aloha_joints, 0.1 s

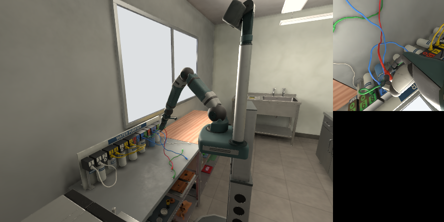R joints 25 39 113 -6 -119, 564 -273 248, 40 -77 -50, 31 63 -71, 2, tips 20 35 106, 18 57 108, 6 45 62. Torso joints 794. Base. Camera -6 1002 768, 37 -90 -25, -93 -37 -4
[0.432, 0.676, 1.979, -0.102, -2.069, 0.02, 0.020, 0.035, 0.106, 0.018, 0.057, 0.108, 0.006, 0.045, 0.062, 0.794, 0.000, 0.000, 0.000]

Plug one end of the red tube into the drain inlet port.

[0.371, 0.806, 1.849, -0.090, -2.143, 0.00, 0.021, 0.055, 0.094, 0.023, 0.038, 0.094, 0.006, 0.045, 0.062, 0.794, 0.000, 0.000, 0.000]
